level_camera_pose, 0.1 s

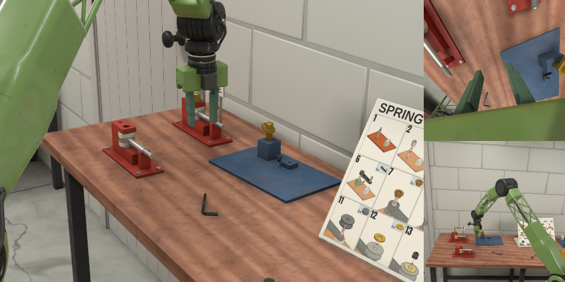R -24 559 1553, 0 100 0, 89 0 46, 46. Base. Camera 666, 0 36 93, 100 0 0
R494640638500600500589500546046 B500500500

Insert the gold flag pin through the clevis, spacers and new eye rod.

R507638639500600500590500544046
